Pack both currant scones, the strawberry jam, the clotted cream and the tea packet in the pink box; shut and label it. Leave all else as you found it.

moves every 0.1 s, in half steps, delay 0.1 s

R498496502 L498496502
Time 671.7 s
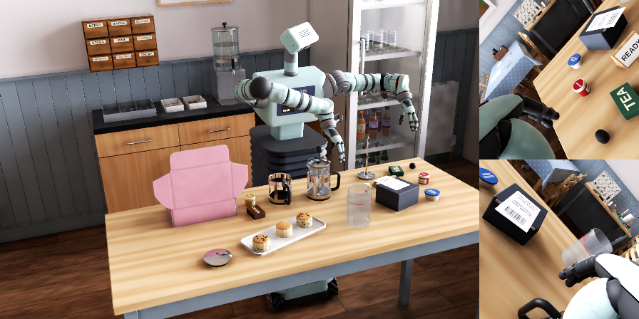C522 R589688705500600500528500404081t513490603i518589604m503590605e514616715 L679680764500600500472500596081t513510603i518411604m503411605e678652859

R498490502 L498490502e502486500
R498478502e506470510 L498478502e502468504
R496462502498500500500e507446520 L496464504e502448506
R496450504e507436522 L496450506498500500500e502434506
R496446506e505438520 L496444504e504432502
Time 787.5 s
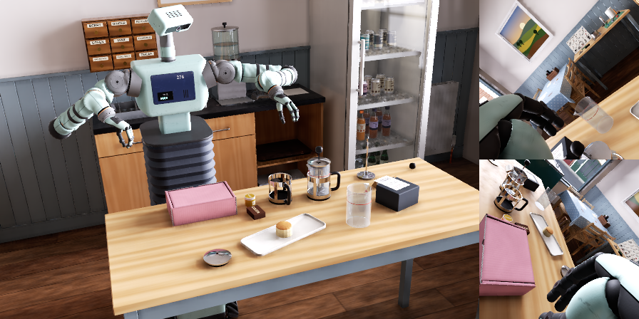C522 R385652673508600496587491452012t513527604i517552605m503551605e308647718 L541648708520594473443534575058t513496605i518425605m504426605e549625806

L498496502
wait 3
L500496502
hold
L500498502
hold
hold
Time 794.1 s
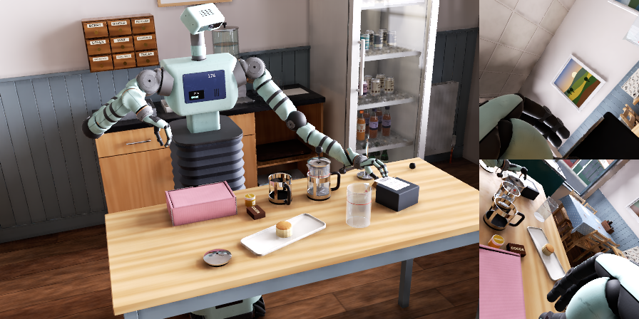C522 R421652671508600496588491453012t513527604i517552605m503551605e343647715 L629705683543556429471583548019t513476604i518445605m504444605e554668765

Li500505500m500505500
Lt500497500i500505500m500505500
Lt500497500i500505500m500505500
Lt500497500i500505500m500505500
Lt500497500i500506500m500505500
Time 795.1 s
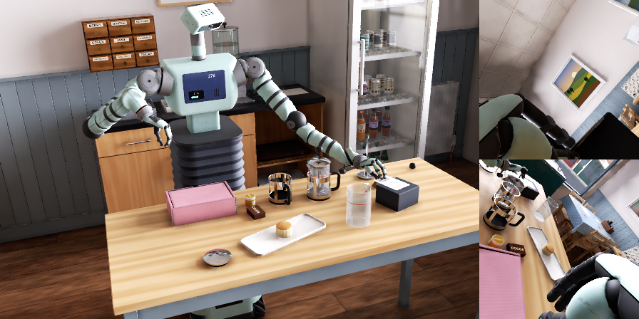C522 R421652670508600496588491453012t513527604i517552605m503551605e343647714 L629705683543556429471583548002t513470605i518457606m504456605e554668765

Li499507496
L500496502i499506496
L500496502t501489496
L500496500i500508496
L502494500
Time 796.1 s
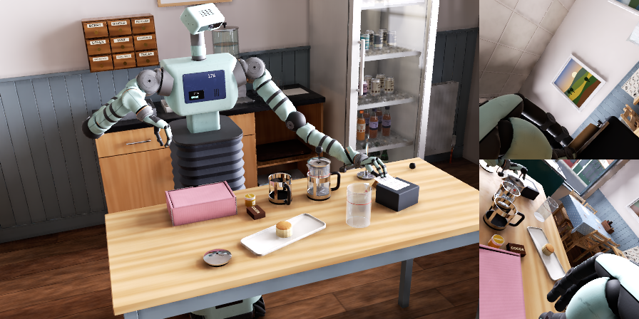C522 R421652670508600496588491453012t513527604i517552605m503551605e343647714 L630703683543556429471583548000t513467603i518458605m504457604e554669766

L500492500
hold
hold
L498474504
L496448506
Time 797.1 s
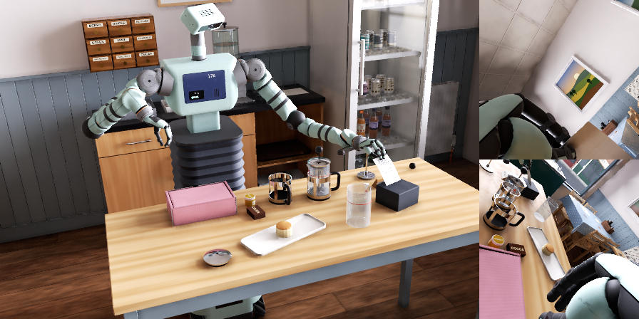C522 R421652671508600496588491453012t513527604i517552605m503551605e343647715 L627679686543556429471583548000t513466603i518458605m504457604e561669790

L459400520498506500500e570420579
L453404520500508500500e563412567
L447404520500508500500e549414554
L437410517498508500500e536422542
L427418513498508500500e527432531
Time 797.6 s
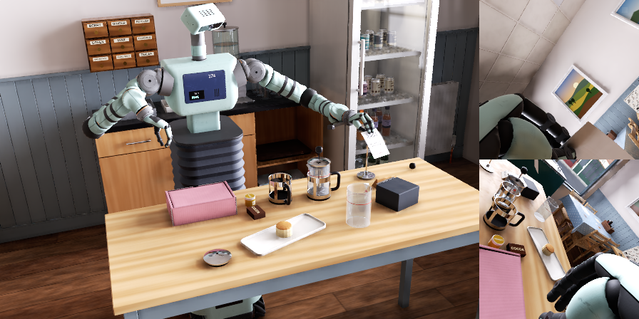C522 R422652670508600496588491453012t513527604i517552605m503551605e343647714 L614654691539556427474583550000t513466603i518458605m504457604e576646808

L416434506500508500500
L406450500500508500500
L400468493500508500500
L396482489498510500500e499510484
L396490489498510500500e497518476
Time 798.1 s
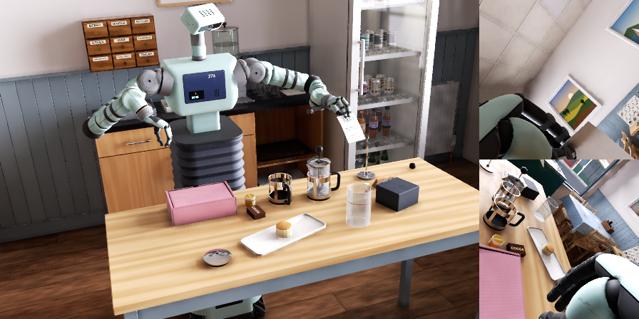C522 R421652670508600496588491453012t513527604i517552605m503551605e343647714 L588641691533556425477583552000t513466603i518458605m504457604e579640809

L396494487500508500500e496526468
L394498487500508500500e492534460
L394498487500508500500e486540453
L394504487500508500500e478548449
L397510485500508500500e472554447
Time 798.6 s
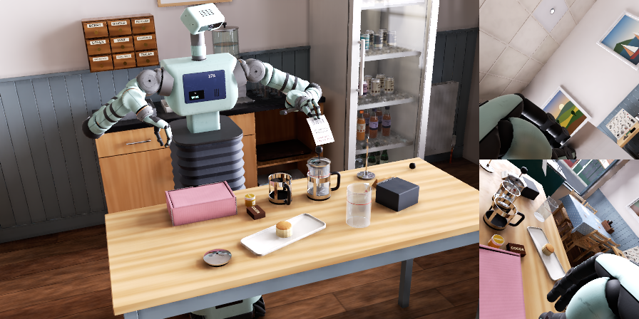C522 R421652670508600496588491453012t513527604i517552605m503551605e343647714 L559641687528556422481583553000t513466603i518458605m504457604e575651797

L399518485500508500500e465558444
L401526485500508500500e456558448
L403534483500508500500e448558453
L407542484500508500500e444554457
L411548484500506500500e444550465
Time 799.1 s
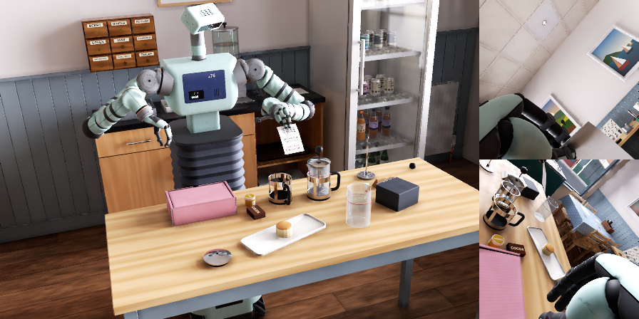C522 R421652670508600496588491453012t513527604i517552605m503551605e343647714 L531649682523556421485583554000t513466603i518458605m504457604e562667783

L413552484500506500500e441544469
L415556484500506502500e443538473
L417558484500506502500e443534477
L425552486500506500500e449528480
L436542489e457520482
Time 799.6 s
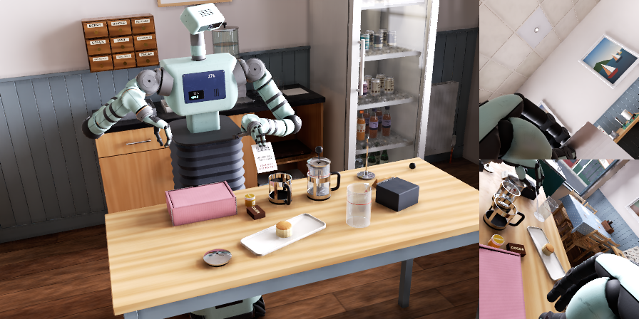C522 R421652670508600496588491453012t513527604i517552605m503551605e343647714 L507665677519556419487583554000t513466603i518458605m504457604e546678776

L464522494
L490504500500502500500
hold
hold
hold
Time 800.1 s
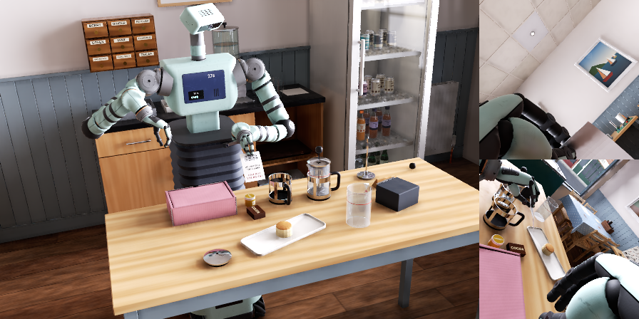C522 R421652670508600496588491453012t513527604i517552605m503551605e343647714 L500669675518556419488583555000t513466603i518458605m504457604e543679775

Lt502491497i499508496
L502498502
L504498502
hold
hold
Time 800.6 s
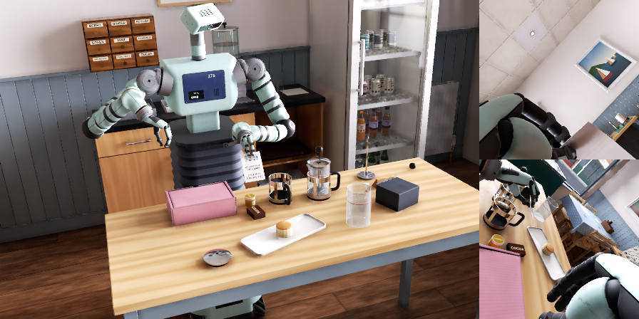C522 R421652670508600496588491453012t513527604i517552605m503551605e343647714 L501669675518556419488583555000t513466603i519458604m504457604e543679775

hold
B499497500
B495486499
B490471498
B486459497
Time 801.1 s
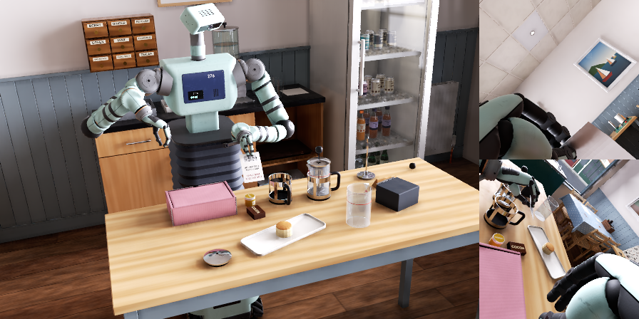C522 R417652671507600496588492453012t513527604i517552605m503551605e336647715 L497670675517556419488583555000t513466603i519458604m504457604e536679775

B484452496
B483450495
B484454496
B488463497
B492476498
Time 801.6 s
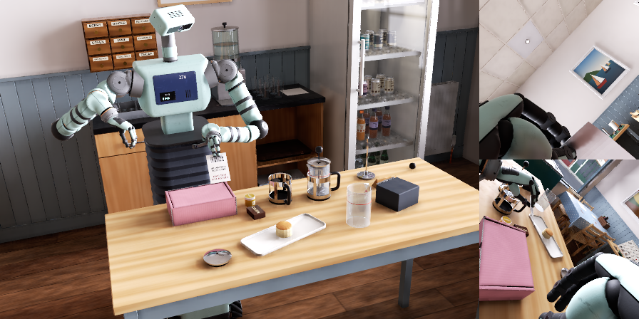C522 R384652672508600496587491452012t513527604i517552605m503551605e309647717 L464669675517556419490583555000t513466603i519458604m504457604e510679774

hold
hold
L510500502500500502500
hold
hold
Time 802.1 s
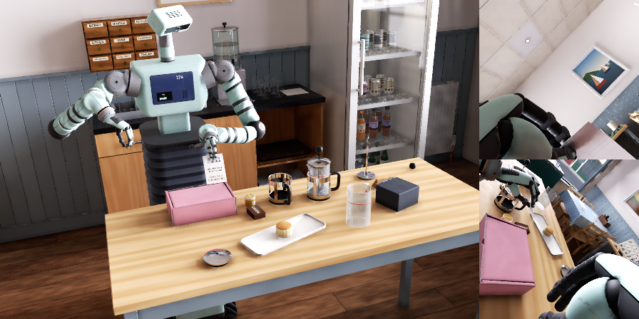C522 R385652672507600496587492452012t513527604i517552605m503551605e307647718 L465670676516556419489583555000t513466603i519458604m504457604e508679775

hold
hold
hold
hold
R534520492502500504500 L474516495500494500500
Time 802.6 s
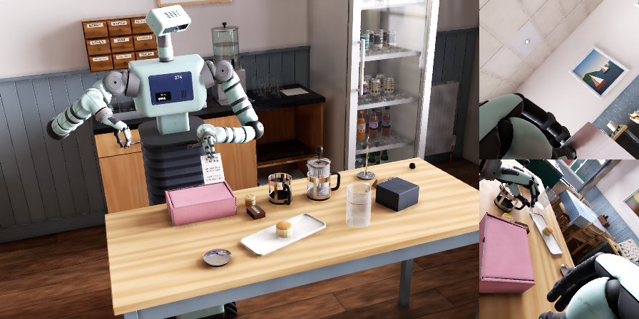C522 R384652672508600496587491452012t513527604i517552605m503551605e307647718 L463669676517556419489583555000t513466603i519458604m504457604e507679775

R561546479504500508500 L441532487500488500500
R573556471504500508500e570532457 L433544483500488502500
R580560470504502508500e580536460 L443552487500490502500
R581560472504502508500e582534466 L466554502
R585560474504500508500e586530470 L487552517
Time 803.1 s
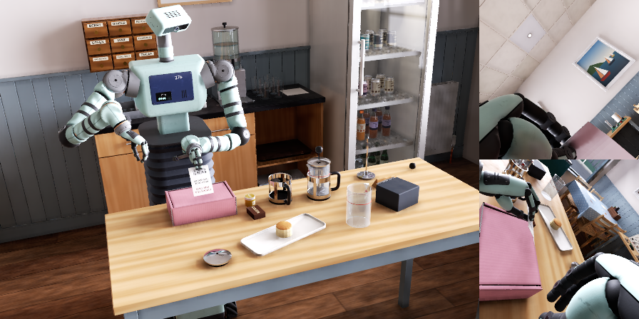C522 R403668664500600501587501451012t513527604i517552605m503551605e325655707 L449683672524556421484583554000t513466603i519458604m504456604e489684772

R585560474504500510500e587524472 L499548528500500500500
R585560472504500510500e589520476 L497546530
R584562470504502508500 L495544528502500500500
R581562472504502508500 L495540522506500502500
R581556482502500508500 L497536516512500505500e500500508
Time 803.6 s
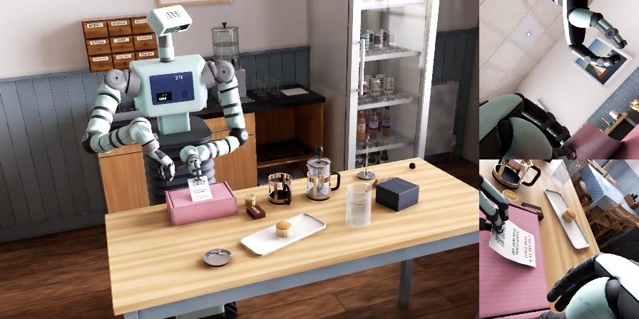C522 R425686656490599506586511451012t513527604i517552605m503551605e349659701 L448696679524558422483582555000t513466603i519458604m504456604e488687778

R584550496502500506500 L498528510516500505500e500500504
R584544512 L500514506512500503500
R577538522
R565530523
R549526520
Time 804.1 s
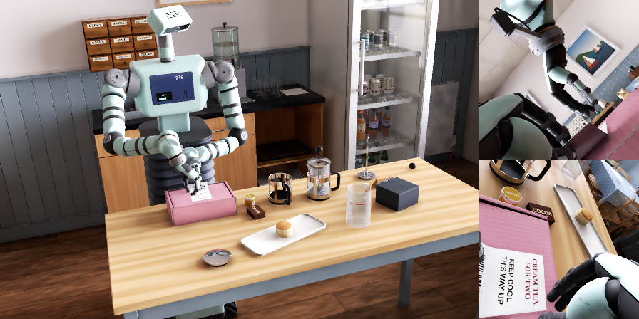C522 R446698658487599507586515451012t513527604i517552605m503551605e369660702 L447701680522564427481577561000t514466603i519458604m504457604e488687778

R527524513
R508520506
R500512502
R498500504
R493490520m500501500
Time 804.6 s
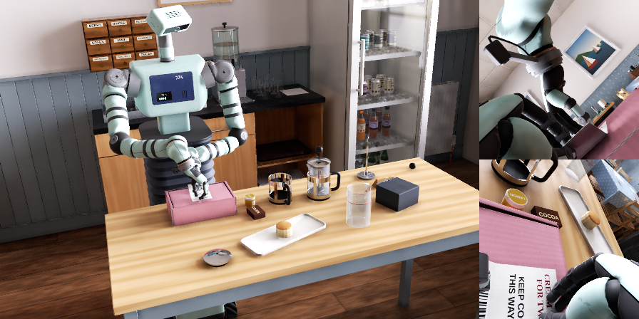C522 R450703660488599507586514451012t513527604i517551605m503551605e372661703 L447701680522564427481577561000t514466603i519458604m504457604e488687778

R490480534 Lt501493498i498506498
R490486534 Lt500498499i499502499m500501499
R493500528 Lt500501500i501500500m500499500
R495512516 Lt500501500i501499500m500498500
R498516506 Lt500502500i501498500m500497500
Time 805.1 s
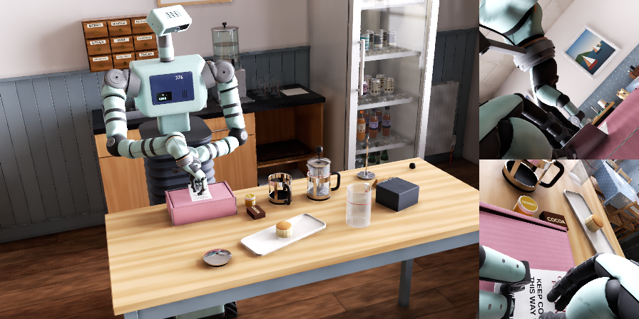C522 R448702667488599507586514451012t513527604i517552605m503552605e368665706 L447700680522564427481577561000t513468604i519457605m504456604e488687778

R498510502 Lt500502500i500497500m500497500
R498504502 Lt500506500i500492500m500493500
Lt500508501i499492501m500493501
Ri501501501 Lt500508501i499493501
Lt500507501
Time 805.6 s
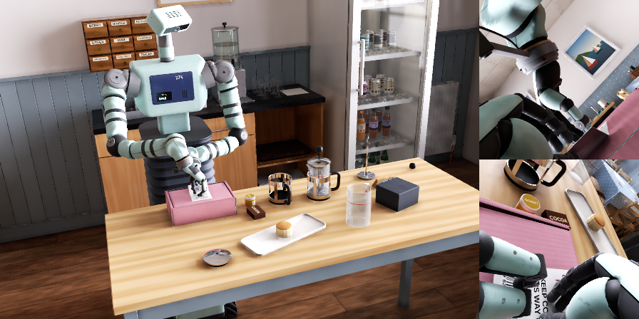C522 R448703667488599507586514451012t513527604i517551605m503551605e368665706 L447700680522564426481577561015t513476604i519449605m503448605e488687778

hold
Lt500503500
hold
Ri500502501 L498496500t499500500
L496496500
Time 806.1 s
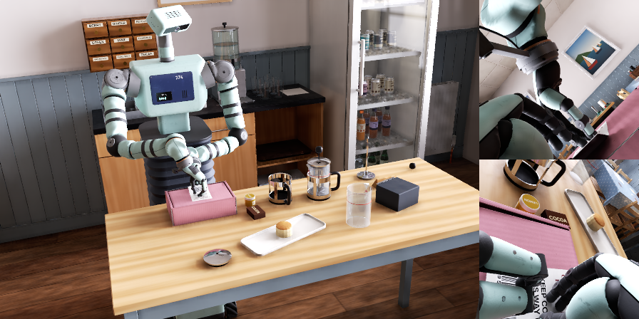C522 R448703667488599507586514451011t513527604i518551605m503551605e368665706 L447700680522564427481577561021t512480605i518447606m503447605e488687778

Lt500499500
L498498502t501498500
Ri500503501
Lt501498500
L498498506t502498500
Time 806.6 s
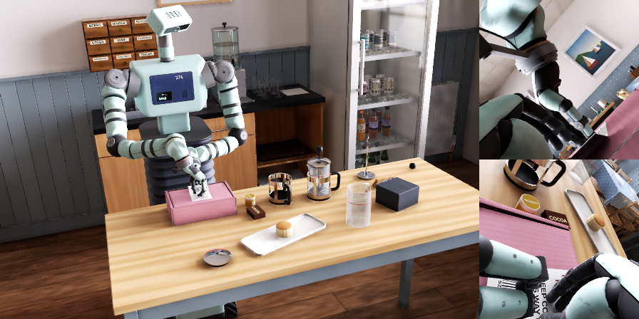C522 R448703667488599507586514451012t513527604i517551605m503552605e368665706 L447700680522564427481577561019t512478605i518447606m503447605e487687778

L497498512
Ri501504501 L495496518
L493494522t501499499
L493494524t500505499i500494500m500494500
Ri500507502 L495494524t499512500i500488500m500488500
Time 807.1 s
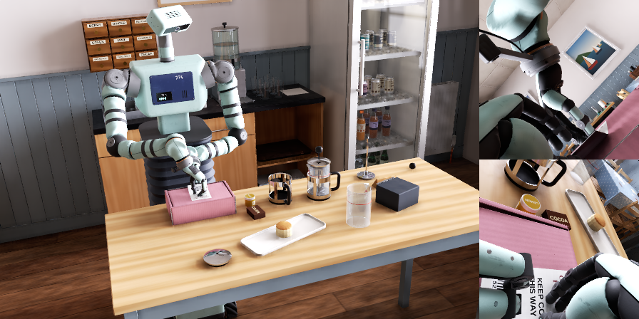C522 R448703667488599507586514451011t513527604i518549605m503551605e367665706 L446700684522564426481577561019t514477604i518446606m503446605e487688781

Ri500507502 L501490528t499511500i499488499m500489500
Ri500507502m500501501 L508480542t499506500m500493500
Ri500508502 L526468551i500497500e536496542
Rm500502501 L552458547500500500500e554490541
R498498506i500509501 L568454537e564484539
